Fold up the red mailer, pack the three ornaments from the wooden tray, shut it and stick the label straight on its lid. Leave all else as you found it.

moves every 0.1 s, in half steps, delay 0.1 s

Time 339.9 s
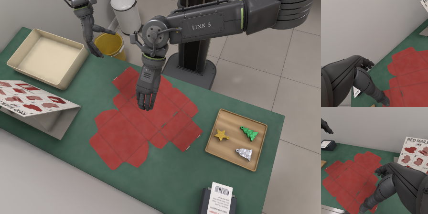C568 R434639372557582496447533422081t513490603i518589604m503590605r489590602l476588586e389603463 L474633317500600500541500591081t513510603i518411604m503410605r489410602l476412586e559578344

R563518474518494532500e517414386
R534516482516498538500e527398402
R510512488515502544500e531394419
R485506494512508545500e537394436
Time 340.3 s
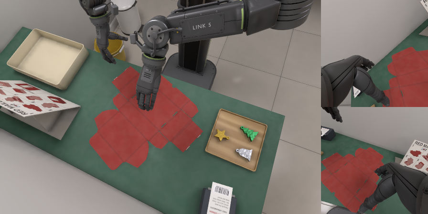C568 R444642367543590507445532423081t513490603i518589604m503590605r489590602l476588586e391591445 L474633317500600500541500591081t513510603i518411604m503410605r489410602l476412586e559578344

R468498497508510544500e538400453
R459492499505512541500e539410465
R456488500502512536500e536422475
R460486501502510532500e530438481
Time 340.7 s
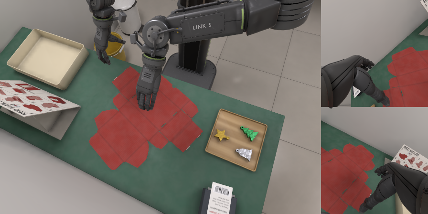C568 R438643367522597510435522428081t513490603i518589604m503590605r489590602l476588586e396575436 L474633317500600500541500591081t513510603i518411604m503410605r489410602l476412586e559578344

R470488502502508523500e525454486
R481492501e515472490
R491496502
hold
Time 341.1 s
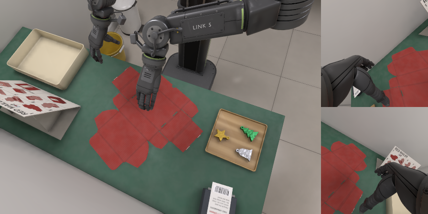C568 R433641367511599510429515431081t513490603i518589604m503590605r489590602l476588586e400567434 L474633317500600500541500591081t513510603i518411604m503410605r489410602l476412586e559578344

R501498502499500502500
R501498502
hold
hold
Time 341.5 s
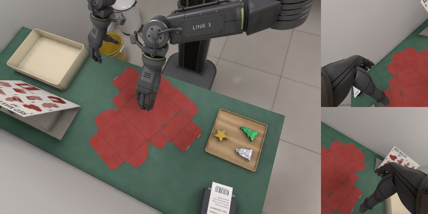C568 R433641367510599510429514431081t513490603i518589604m503590605r489590602l476588586e400566434 L474633317500600500541500591081t513510603i518411604m503410605r489410602l476412586e559578344

hold
hold
R503498503
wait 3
R493538502t500502501i500498501m500498500r500498500l500499501 L514536485502506499500t500498501i500502501m500502500r500502500l500501501
R485578500t500507501i500493501m500492500r500492500l500495503 L528574468505514497500t500493501i500507501m500508500r500508500l500506503
R477610500t500511501i500488501m500488500r500488500l500491504 L540604453505520495500t500489501i500512501m500512500r500512500l500509504e528558489
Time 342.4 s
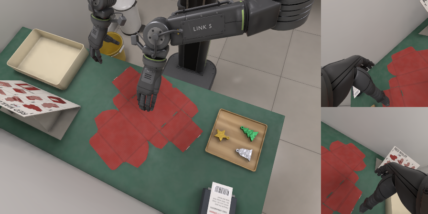C568 R432644367510599510429514431081t513491604i518588605m503589605r490589602l476587586e400567434 L474635316501600501542499591081t513509604i518412605m503411605r490411602l476413586e559578343

R476622497t500512500i500488500m500488500r500488500l501491504e484582475 L544616446505522495500t500488500i500512500m500512500r500512500e527560491
R475626499t500512500i500489500m500488500r500488500l501492503e480598482 L546620446505522497500t500488500i500511500m500512500r500512500l500506503e522560494
R475628501i500495500r500493500l500493502e480606488 L546620446507522498500i500505500r500507500l501507502
R472628503t500514500i500493500r500493500l500492501e486610490 L546620448507522498500t500486500i500507500r500507500l501509502
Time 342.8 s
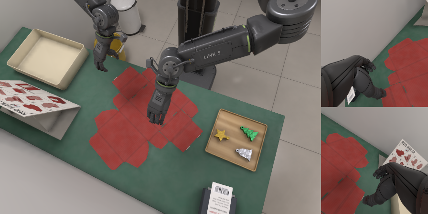C568 R428663366510599510429514431055t513505604i518573605m503573605r490573602l477577591e398578430 L481654308503600504553495585055t513495604i518427605m503427605r490427602l476422590e564587342

R472628503t500503500i500499500r500498500l500496500e489606495 L546618448505522495500t500497500i500501500r500502500l500504501
R473628501t500505500i500498500m500498500r500497500l500497500 L546620446505522495500t500495500i500502500m500502500r500503500l500503500
R475626501t501520496i500489499m500492499e501600498 L544620446505522495500t501480496i500511499m500508499
R480618498t500499500i500498500m500498500 L544620446505522497500t500501500i500502500m500502500l500501500
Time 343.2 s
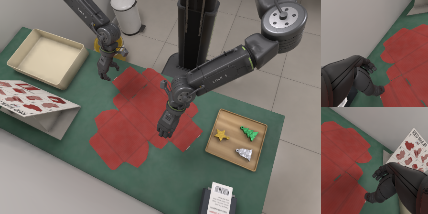C568 R424683366510599510429515431044t513513605i518569605m503570605r490569602l477570592e396594429 L488673299507599508563490577044t513487605i518430605m503430605r490431602l477429592e565597341

R484608498m500499500 L544620448505522497500m500501500l500501500
R487600494 L530614461502516499500
R489592495 L514610473m500499500
R495568496 L500606484
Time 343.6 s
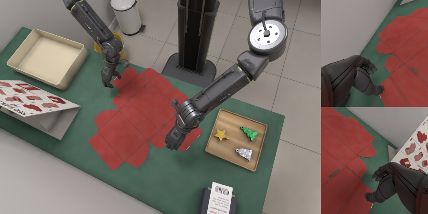C568 R421700365510599510429515431043t513512605i518568605m503567605r490568602l477570592e397607427 L493692291510599510571486569043t513488605i518432605m503433605r490432602l477431592e561610342

L494598490
L495570496l500499500
hold
L499514502
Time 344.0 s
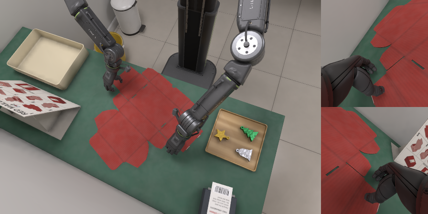C568 R420707365510599510429514431044t513511605i518568605m503567605r490568602l477570592e399613426 L493706289510599510571486569044t513489605i518432605m503432605r490432602l477430592e553623346

hold
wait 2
R500500500 L501498504
R500502500 L501502504
R502508501 L501506504
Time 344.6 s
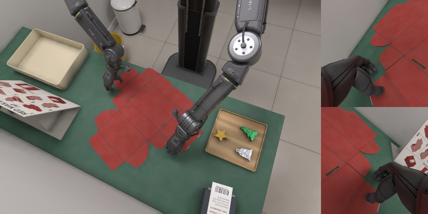C568 R420707364510599510429514431044t513511605i518568605m503567605r490568602l477570592e399613426 L493707289510599510571486569044t513489605i518432605m503432605r490432602l477430592e552624347

R502510501 L501510502
R501512502 L501512502
R501514502e507506490 L503512503
R501514502 L503512505
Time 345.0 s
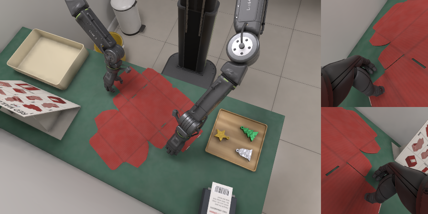C568 R420709364510599510429514431044t513511605i518568605m503567605r490568602l477570592e400614425 L493709289510599510571486569044t513489605i518432605m503432605r490432602l477430592e551626348

R502514501 L503512503
R502514501 L503512503
R502514501 L501512502
R501498502 L503498505
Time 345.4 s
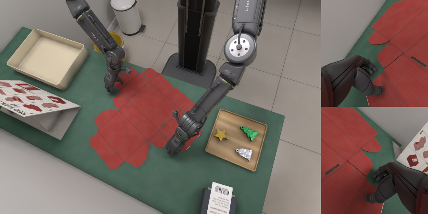C568 R420711364510599510429514431043t513511605i517567605m503567605r490568602l477570592e401615424 L493711289509599510571487569044t513489605i518433605m503432605r490432602l477430592e549628349

hold
L501496502
hold
hold
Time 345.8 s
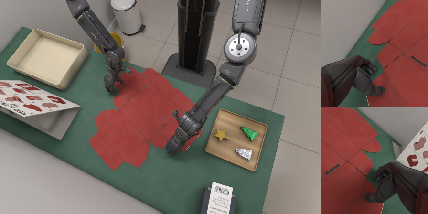C568 R420711364510599510429514431043t513511605i518567605m503567605r490568602l477570592e401615424 L493711289509599509571487569044t513489605i518433605m503432605r490432602l477430592e549628349

hold
R509498498 L499496512
R519498493 L496498522501500498500
R524498494 L496496528
R527498499 L502496530
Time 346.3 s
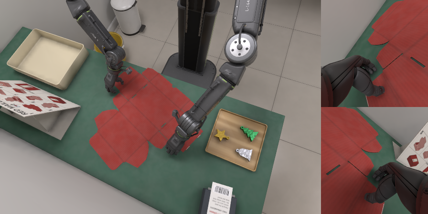C568 R421711364510599510429514431044t513511605i518568605m503567605r490568602l477570592e401615424 L492711290510599510571486569044t513489605i518432605m503432605r490432602l477430592e550627348

R525498507 L508496529
R523498515 L517498530
R517498515500498500500 L521498529500498500500
R511500513500496500500 L522498531500494500500
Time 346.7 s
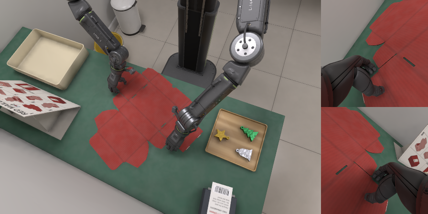C568 R425711364510599510429514431044t513511605i518568605m503567605r490568602l477570592e402616423 L493711294510599510571486569044t513489605i518432605m503432605r490432602l477430592e554625347

R507500512500494500500 L524498534500492500500
R504500514500490500500 L529498539502490501500e534480491
R506498516500488500500i500499500 L533500547502488501500i500501500e545480496
R507498519500486500500 L540500557502486501500e551484496
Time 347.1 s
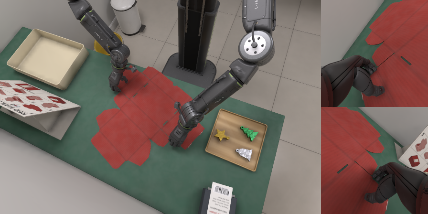C568 R426711366509599510431514429044t513511605i518568605m503567605r490568602l477570592e401616424 L496710299510599510568486572045t513489605i518432605m503432605r490432602l477430592e560622345

R509500519500482500500 L548500567501484498500
R509500521500480500500 L552500575501480498500
R511500522501478498500e490504522 L556500582500478500500
R512498524500478500500e489506524 L557500586502478501500
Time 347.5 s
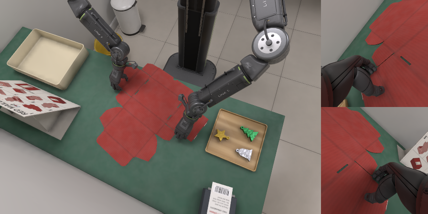C568 R427711369509599511438514423044t513511605i518568605m503567605r490568602l477570592e400615426 L503710308509599510562486577044t513489605i517432605m503432605r490432602l477430592e570620345

R514498523500478500500 L556500588502478501500m500501500
R514500523500478500500 L553500585502478501500
R513500520500480500500 L550500580502480501500
R514500518500482500500 L544500573500482500500
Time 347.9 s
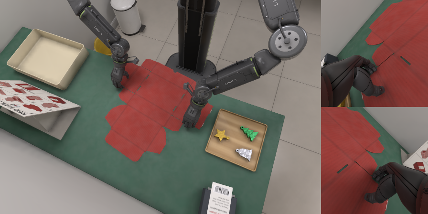C568 R429711372507599512447514416044t513511605i518568605m503567605r490568602l477570592e398616429 L512710321507599512552486584044t513489605i517433605m503432605r490432602l477430592e582621348

R510500515500484500500 L539500563501484498500
R511498513501486498500e496506513 L532500555501486498500e526502511
R509498511501488498500e496510515 L527500545502488499500e518502509
R507500510500492500500e495510517 L521500537
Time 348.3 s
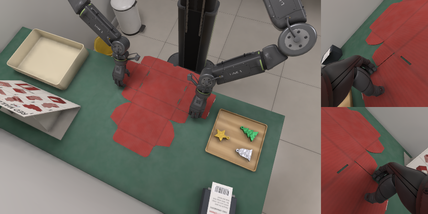C568 R431711374506599513456514411044t513511605i518568605m503567605r490568602l477570592e397616431 L518710331506599512544486589044t513489605i518433605m503432605r490432602l477430592e590623352

R504500507500494500500e500510508 L514500525502494501500
Li500499500
L502500507500498500500
L501500504
